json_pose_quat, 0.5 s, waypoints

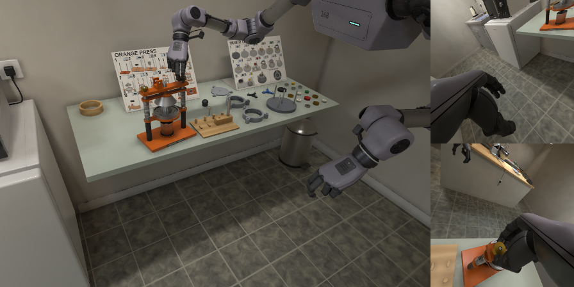R 448 -387 1048, -1 -1 -100, 43 90 -2, 20, tips 14 29 124, 22 66 125, 5 63 125, -11 40 63, -27 38 57. L 200 255 948, -14 -16 -98, -99 10 12, 59, tips 15 -9 124, 24 -84 125, 5 -84 126, -11 -40 66, -27 -37 60. Base. Camera 713 649 1479, -31 -75 -58, -94 35 6
{"right": {"position": [0.448, -0.387, 1.048], "rotation": [0.004, -0.222, -0.975, 0.008], "gripper": 0.020, "thumb": [0.014, 0.029, 0.124], "index": [0.022, 0.066, 0.125], "middle": [0.005, 0.063, 0.125], "ring": [-0.011, 0.040, 0.063], "little": [-0.027, 0.038, 0.057]}, "left": {"position": [0.200, 0.255, 0.948], "rotation": [0.104, 0.670, -0.735, 0.011], "gripper": 0.059, "thumb": [0.015, -0.009, 0.124], "index": [0.024, -0.084, 0.125], "middle": [0.005, -0.084, 0.126], "ring": [-0.011, -0.040, 0.066], "little": [-0.027, -0.037, 0.060]}, "base": [0.000, 0.000, 0.000]}

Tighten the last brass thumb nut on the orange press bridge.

{"right": {"position": [0.449, -0.385, 1.048], "rotation": [-0.001, -0.704, -0.710, 0.000], "gripper": 0.005, "thumb": [0.018, 0.046, 0.119], "index": [0.021, 0.058, 0.123], "middle": [0.005, 0.056, 0.122], "ring": [-0.011, 0.041, 0.058], "little": [-0.027, 0.039, 0.053]}, "left": {"position": [0.200, 0.256, 0.947], "rotation": [0.103, 0.670, -0.735, 0.011], "thumb": [0.015, -0.010, 0.124], "ring": [-0.012, -0.041, 0.065], "little": [-0.027, -0.037, 0.059]}}
